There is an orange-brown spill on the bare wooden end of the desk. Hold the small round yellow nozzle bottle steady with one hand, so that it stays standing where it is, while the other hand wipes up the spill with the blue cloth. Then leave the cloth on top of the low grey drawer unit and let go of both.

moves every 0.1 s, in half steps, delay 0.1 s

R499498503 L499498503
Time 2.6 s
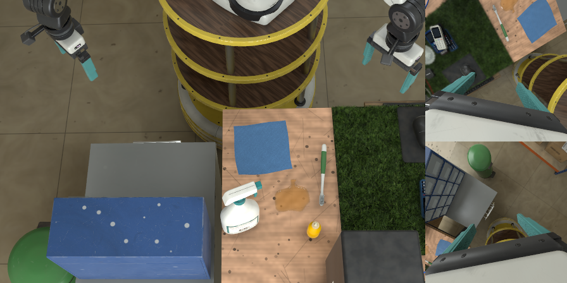C566 R392814447500600500430500571110e424721525 L591819435500600500430500571110e539708491

R509502500497498499500 L496504495498500501500
R525506497497494499492 L491512480494500505492
R549512492493486499500 L480526458490500511500
R577522485488480497494 L470540437484500517485
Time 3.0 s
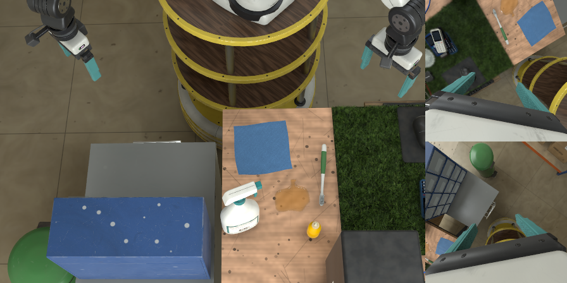C566 R396816446500600499427501568102e425720525 L589821431497600497430500571110e539708490

R597526480487476495500 L460550421481500520500
R603528480486472498494 L458552416479500521494
R602528478484472499500 L456552412477500522500
R603528480484474499494 L457552414477500522494
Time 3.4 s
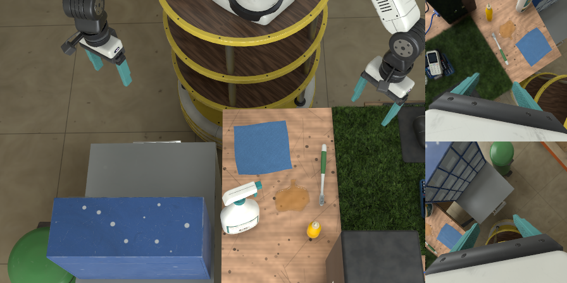C566 R417822441503599489415509552090e429717527 L581832414482597484430499571089e547714481

R603528480484474499500 L456552412477500522500
R605528479484472499494 L458552411475500521493
R602528478484472499500 L458552411475500521500
R601530479484474499495 L458550411477500522494
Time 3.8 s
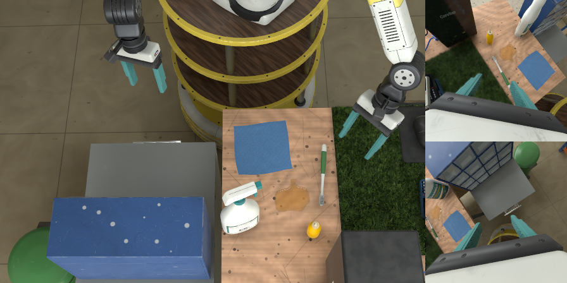C566 R440829436507597478407514533078e434716527 L571844394467589469430499572076e557723471

R603532480483476501500 L456550412477500522500
R601534481483476501497 L459550413477500522494
R599538480483474501500 L460548415477500522500
R597542480482474504497 L461546417476500520500
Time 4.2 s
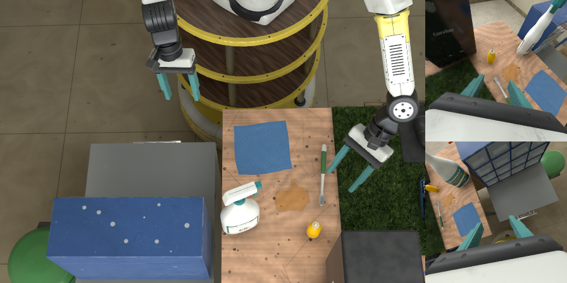C566 R462836430511594469402516512070e440717521 L562856374453576456431499572064e570738462

R597544480482476504500 L468536433479498517500
R595548481482478504500 L479524457485498511500
R592552483483478506500 L489512477492500506500
R589554482483480506497 L494502492496500502497
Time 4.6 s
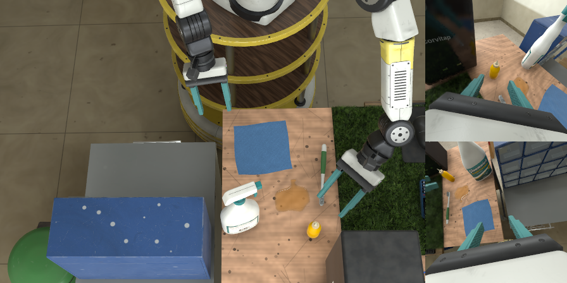C566 R483847426515590459401513492067e452721513 L556864361445565448431500572064e579754456

R589556482483480506500 L498498501498500501497
R587560483483480506500
R583562483484482508500 L501498502500500500497
R576562484486482507500 L501498502500500500497
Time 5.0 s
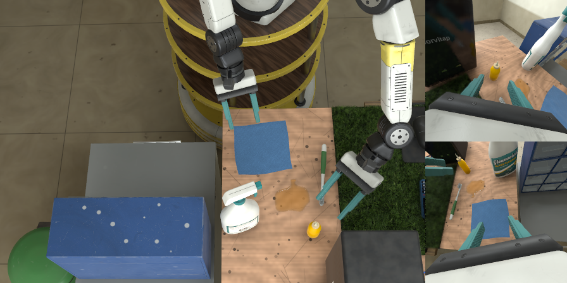C566 R503860421518586451403506476064e472729504 L556864361445564447431500572062e580756456

R562550486487486506500
R542534491490492502500
R522516496494496501500 L499496503
R506504499
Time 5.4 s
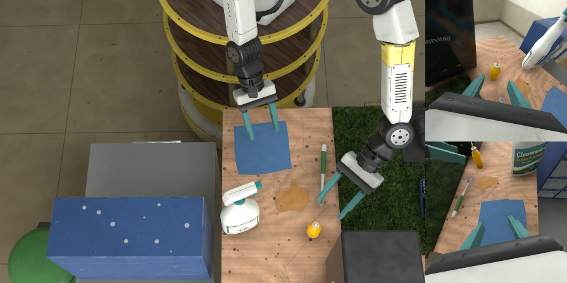C566 R515871418520582447406501466064e491739500 L556864360445564447431500572061e580756456

hold
hold
hold
hold
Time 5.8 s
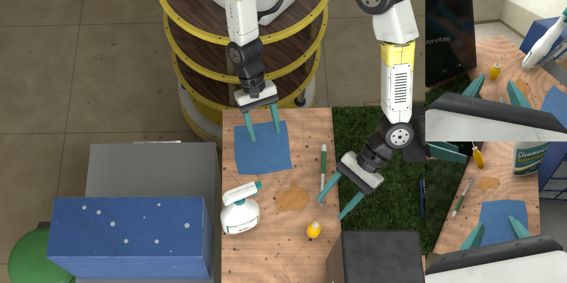C566 R515871418520582446406500466064e492740500 L556864360445564447431500572061e580756456

hold
R500498504 L498496505
hold
R499496503
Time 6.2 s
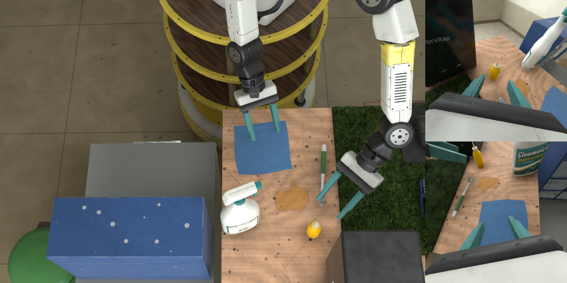C566 R515871418520582446406500466064e492739500 L555864361445564447431500572061e580756456

hold
hold
R495512498 L492500488
R490526494 L482504475
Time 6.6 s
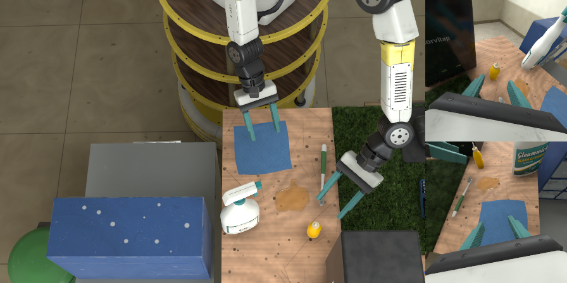C566 R515871418520582446406500466064e492739500 L555864361445564447431500572061e580756456

R487540491 L470520465
R487546491 L465534464
R489540496 L463536464
R496526500498500501489 L467534472
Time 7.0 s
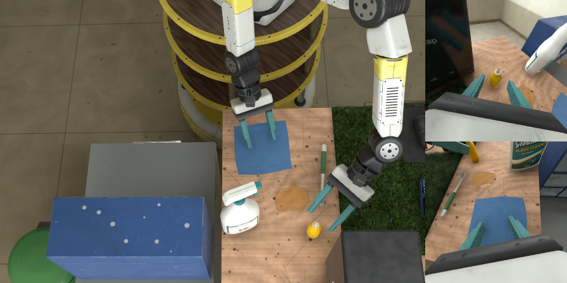C566 R512880416520582446406500466064e492746495 L549869352444564447431500572061e577761450

L474528479
R501502502500500500477 L483518484500498500483
R502502499 L490508494
R502502499500500500490 L496500500500500500475
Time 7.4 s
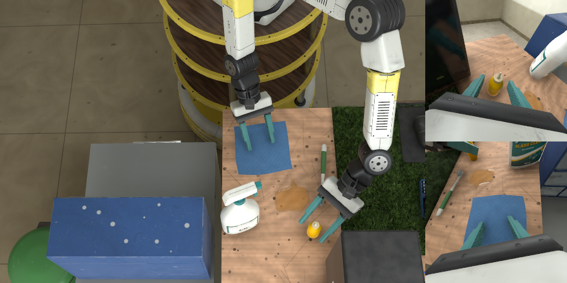C566 R512882415519582446406500466049e493748494 L544875347445564447431499572061e576768445

R503502501500500500490
R501502502500498500490 L501498502499500498494
R500502500500498500490
R500502500500500500490
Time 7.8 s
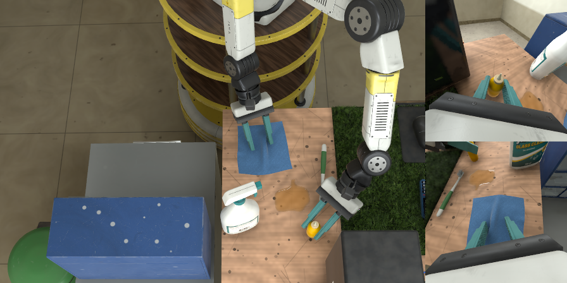C566 R512882415520582446406500466035e493749493 L543875347445565447431500572033e575768445

R502502499500500500490
R502502499500500500490 L501498502498500501496
R500502500502500499490
R500502500502500499490 L499500503500500500500
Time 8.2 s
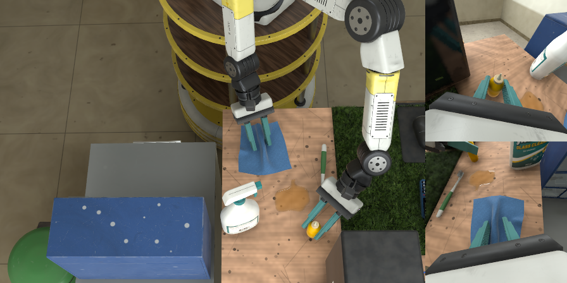C566 R513882414520582446406500466036e493749493 L544875347445564447431500572033e576768445

R500502500500500500490 L499502503
R503502501500500500490
R503502501500500500490
R501502502500500500490
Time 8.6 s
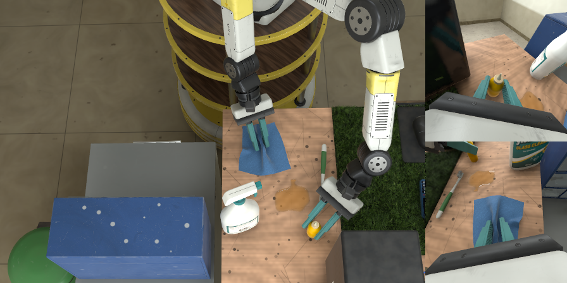C566 R513882414520582446406500466024e492749493 L544875347445564447431500572033e576768445

R500502504500500500490
R500502504500500500494
R500502504501500502494
R500502504501500502492
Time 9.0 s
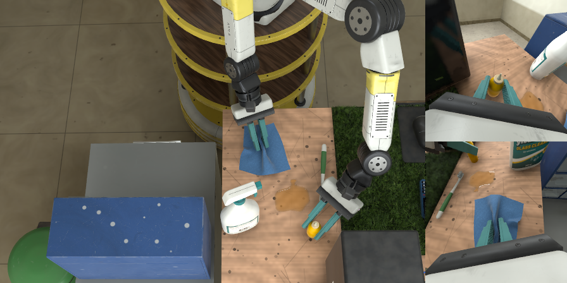C566 R513882413520581445406500466016e493749493 L544875347445564447431500572033e576768445

R500502504502500499492
R500502504502500499492
R499502503500500500495
hold
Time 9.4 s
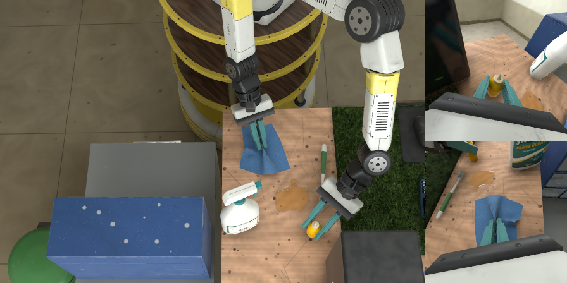C566 R513882413520582446406500466007e492749493 L544875347445564447431500572033e576768445

hold
hold
Re514506502
hold
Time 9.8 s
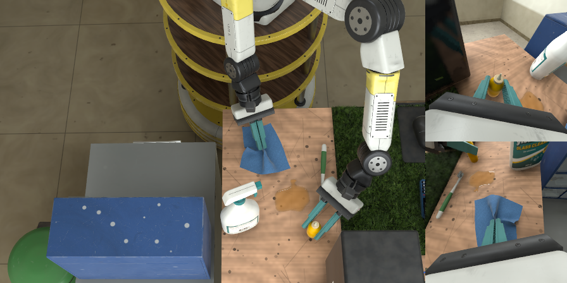C566 R513882413520582446406500466002e492749493 L544875347445564447431500572033e576768445

R505502497
R515502484
R528502465
R539500446500502500500
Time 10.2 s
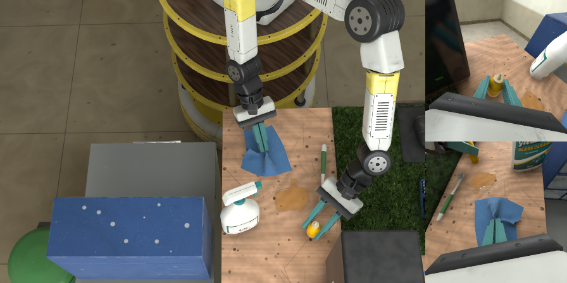C566 R515882411520582446406500466002e494750493 L544875347445564447431500572033e576768445

R545500436
R548500433500502500500
R548500433500502500500
R548500433
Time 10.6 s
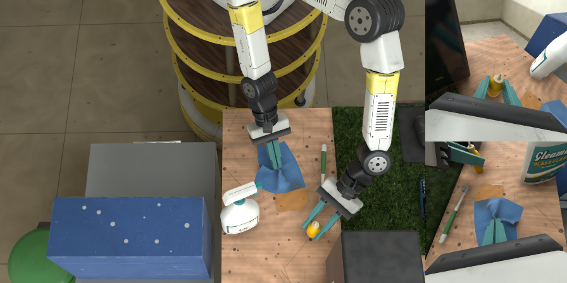C566 R525882396519582446405500468002e494758488 L544875347445564447431500572033e575768445

R548500433498502501500
R548498433
R542498436499502498500
R531498439
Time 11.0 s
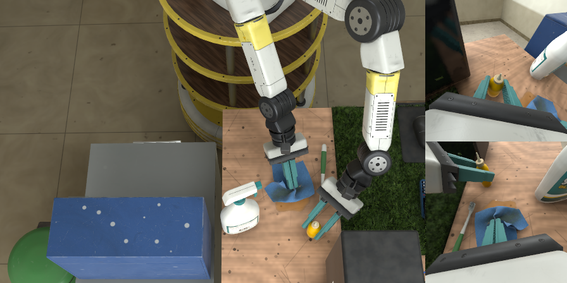C566 R535882381517582446405500469002e494771483 L544875347445564447431500572033e576768445

R512498446
R485498454
R462498467
R447498486
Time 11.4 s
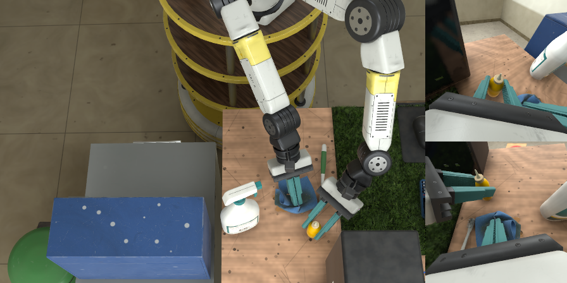C566 R535882370518582446405500469002e491785478 L544875347445564447431500572033e576768445

R451498508
R465498528
R486498544
R506498555
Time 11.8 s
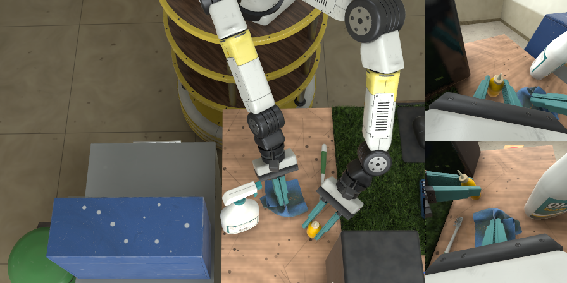C566 R526882372518582445405500469002e485780478 L544875347445564447431500572033e576768445

R528498549
R543500535
R551500514
R552498489
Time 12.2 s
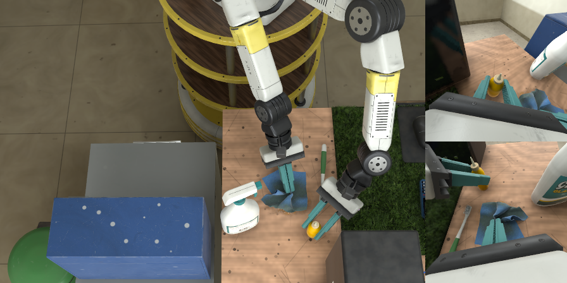C566 R533882380518582445405500469002e492772482 L544875347445564447431500572033e576768445

R539500466
R518498449
R489498448
R466498456
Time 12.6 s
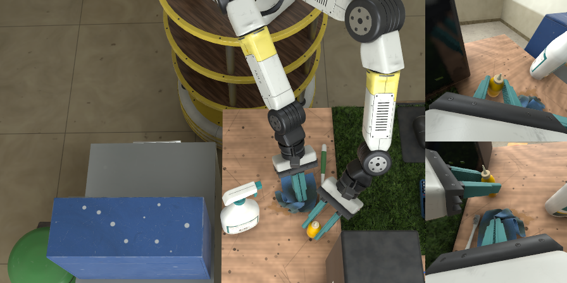C566 R539882372518582446405500469002e494783480 L544875347445564447431500572033e576768445

R450498473
R440498491
R444498509e461474492
R457498527e471460499
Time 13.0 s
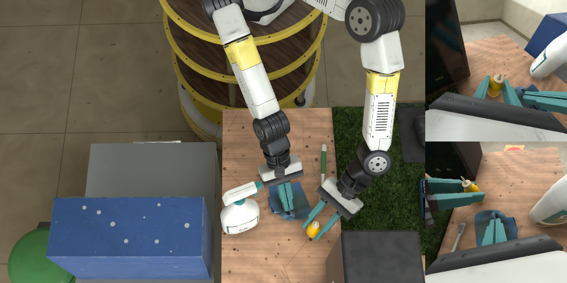C566 R529882367518582445405500469002e487787477 L544875347445564447431500572033e576768445

R477500544e493450508
R498500556e514448515
R519498559e532456520
R535498554e543470521
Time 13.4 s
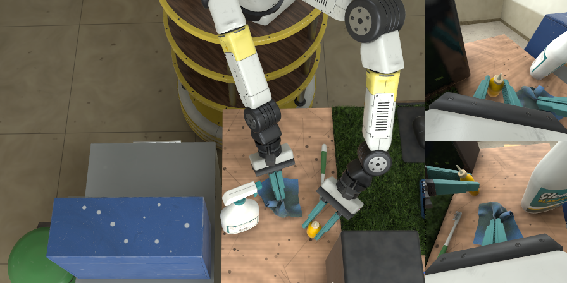C566 R525882376518582445405500469002e485775479 L544875347445564447431500572033e576768445

R548500537e546492518
R558500515e542516509
R557500489e528538498
R551498467e512560488
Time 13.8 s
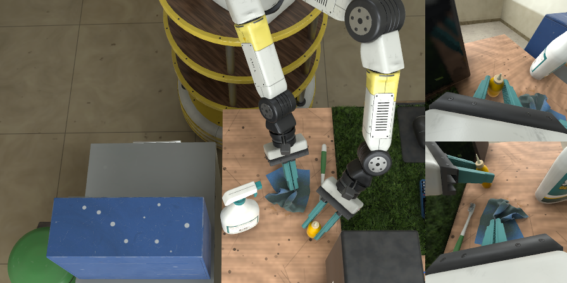C566 R536882382518582446405500469002e494771483 L544875347445564447431500572033e576768445

R530498450e497574479
R503498441e485582478
R476498445e474572479
R455498457e465550483
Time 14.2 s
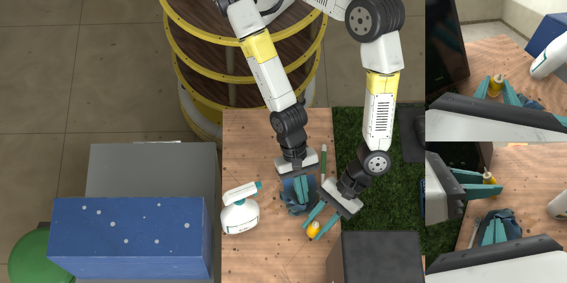C566 R540882370518582446405500469002e494785480 L544875347445564447431500572033e576768445

R441498475e460516486
R435498493e457486489
R440498513e463464496
R455498530e474452501
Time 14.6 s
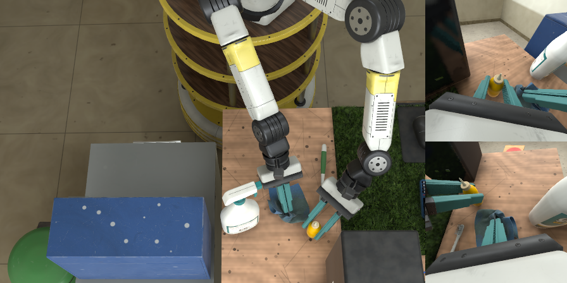C566 R528882366518582445405500469002e486788476 L544875347445564447431500572033e576768445

R478498546e493446508
R498500556e514448515
R519500559e532456520
R536500558e544468523
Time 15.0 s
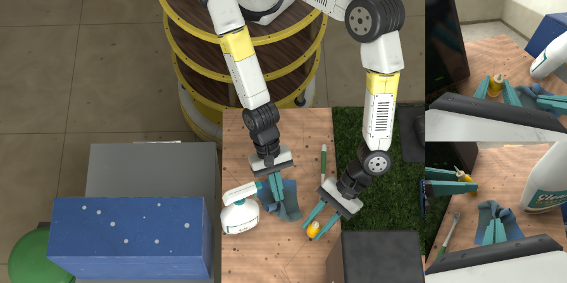C566 R524882376518582445405500469002e484775478 L544875347445564447431500572033e576768445

R551500542e549488519
R562498519e545512512
R560498491e531538501
R553498466e515562489
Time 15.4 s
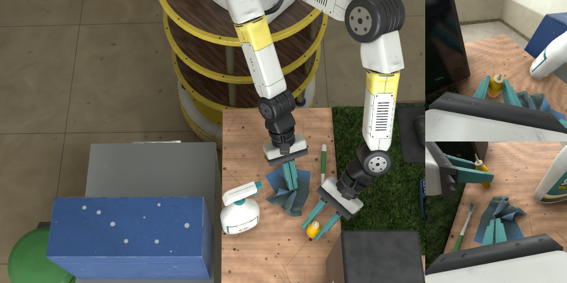C566 R536882382518582446405500469002e494771483 L544875347445564447431500572033e576768445

R531500448e497578479
R504498438e484586476
R473498444e472572478
R449498458e463544482
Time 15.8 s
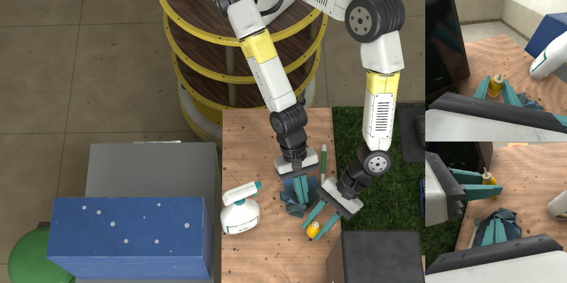C566 R540882370518582446405500469002e495786480 L544875347445564447431500572033e576768445

R436498477e457510485
R431498495e455482490
R438498518e463456496
R448500545e474434506
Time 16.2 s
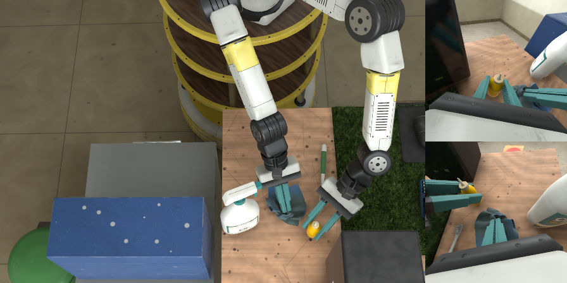C566 R527882366518582445405500469002e486787476 L544875347445564447431500572033e576768445

R458500566e487422515
R464498583e500420522
R468500591e508424527
R466500591
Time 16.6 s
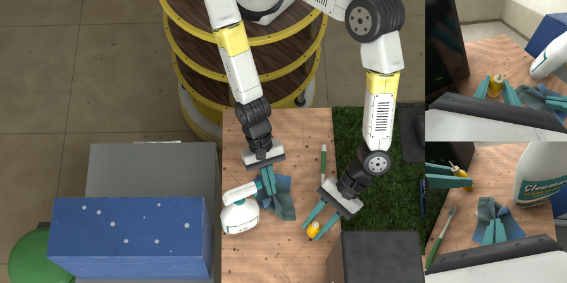C566 R518882381518581445405500469002e483770480 L544875347445564447431500572033e576768445

R466500591
R468500591
R473500579e522462527
R479500559e520476519
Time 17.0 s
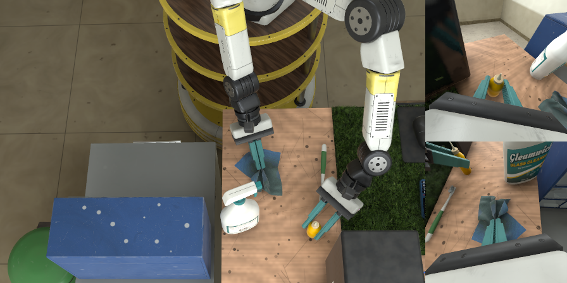C566 R511882400518582445405500469002e485756487 L544875347445564447431500572033e576768445

R488500535e509488509
R496500515e501498502
Re497502499
hold
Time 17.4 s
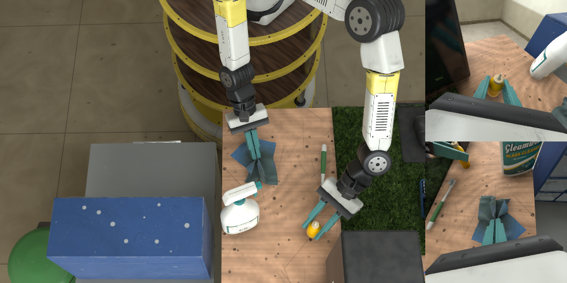C566 R508882406518582445405500469002e488751490 L544875347445564447431500572033e576768445

hold
hold
R495484503501502502500
R487464502503502501500
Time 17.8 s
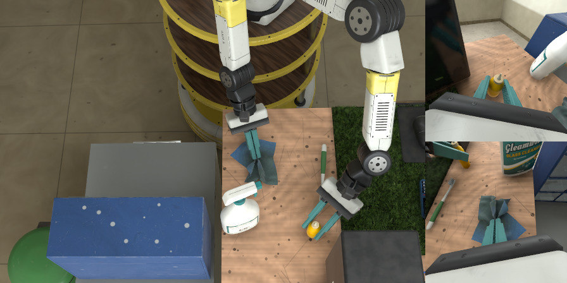C566 R508882406518582446405500469002e488751490 L544875347445564447431500572033e576768445

R474438501507504501500
R455422504512506503500
R433426503515506504500
R412442502515508504500
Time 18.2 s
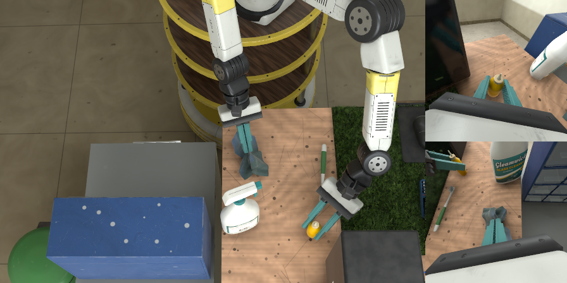C566 R501868406514586450404500473002e479742493 L544875347445564447431500572033e576768445

R397468502516508501500
R391488503516508501500
R387498500514508502500
R390502501512506503500
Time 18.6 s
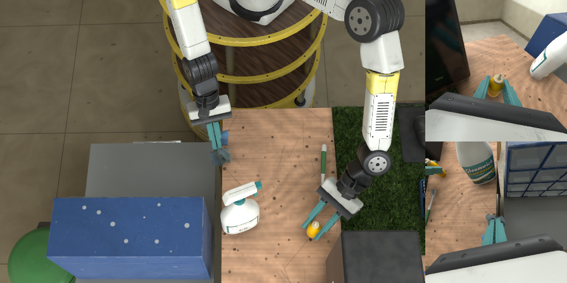C566 R478863406510591460402501479002e456738494 L544875347445564447431500572033e576768445

R391512503512506503500
R393522502514508502500
R397538502514508502500
R409556504512508503500
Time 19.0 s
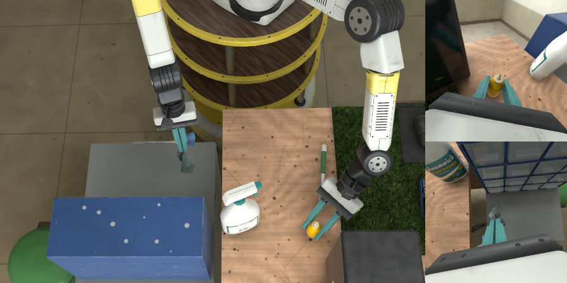C566 R454867406506595470401501484002e439743494 L544875347445564447431500572033e576768445

R427576504509506505500
R445590502506504504500
R461600501505504502500
R472604502503504501500
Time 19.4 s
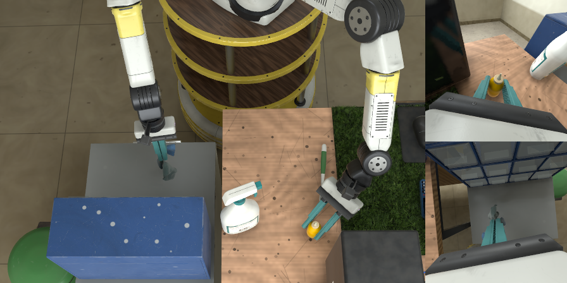C566 R439885407503597477401500488002e431756488 L544875347445564447431500572033e576768445

R479604503503504501500
R481600502
R487586502
R495570503499500503500
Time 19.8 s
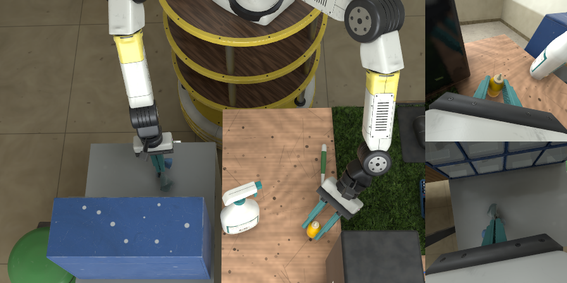C566 R434908407503598479401501490002e429774481 L544875347445564447431500572033e576768445

R499552503
R501538502500500500500
R501520502
hold
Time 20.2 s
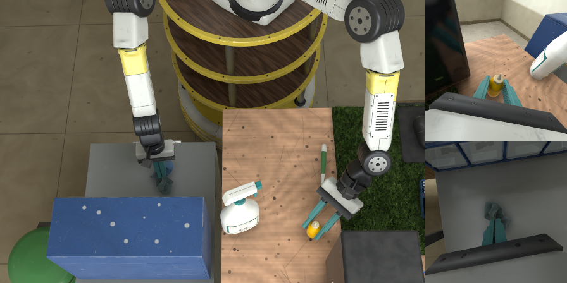C566 R434919407502598480401500490002e430784479 L544875347445564447431500572033e576768445

hold
hold
R499498503500500500540 L499502503500500500529
R499498503500500500540
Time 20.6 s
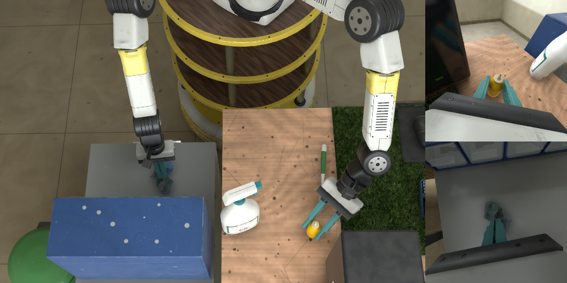C566 R434919407502598479401500490002e430785478 L544875347445564447431500572033e576768445

R501498502500500500540
R501498502500500500540
R501498502500500500540
R499498503500500500540
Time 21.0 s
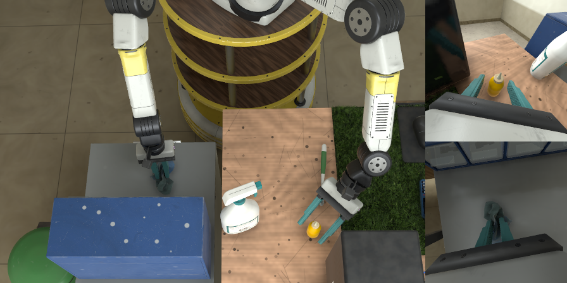C566 R434919407502598480401500489030e430785478 L543876347445564447431500572062e576769445

R499498503500500500521
hold
R501498502
hold
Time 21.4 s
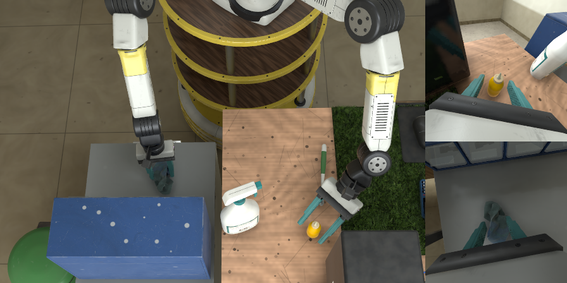C566 R434919407502598480401500489062e430785478 L543876347445564447431500572062e576768445

R501496502 L502496504
R500484504 L510486513
R500466504 L519474522
R501442506 L531460532
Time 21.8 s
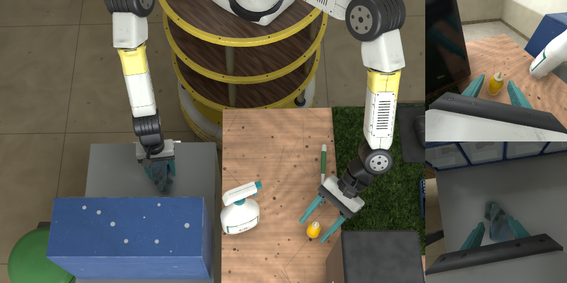C566 R434917407502598480401500489062e430784479 L545874349445564447431500572062e576767446

R500424509 L539450541
R498408510 L545444547
R499402512 L546444549
R500404513 L539454539
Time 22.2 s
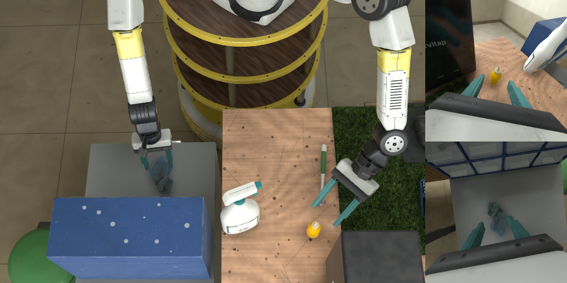C566 R434899408502598479401500489062e429770482 L554864357445564447430500572062e579758453

R499412512 L526468527
R500432509 L511484515
R501456506
R500480504500500500500
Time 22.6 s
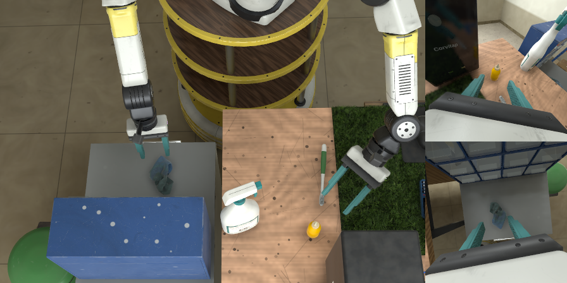C566 R434883410502598479401500490062e429756489 L559858362445564447431500572062e579752459

hold
hold
hold
hold
